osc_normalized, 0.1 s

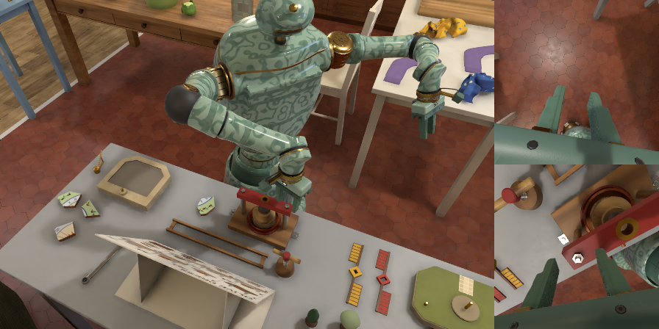R 495 -169 162, 1 0 -100, -94 -35 -1, 48. L 474 373 202, 34 8 -94, 21 -98 0, 30. Base. Camera 1016 -544 1008, -61 29 -73, 43 90 -1

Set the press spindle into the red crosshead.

[0.037, -0.052, 0.009, -0.006, -0.003, 0.240, 0.01, 0.000, 0.000, 0.000, 0.000, 0.000, 0.000, 0.45, 0.000, 0.000, 0.000]
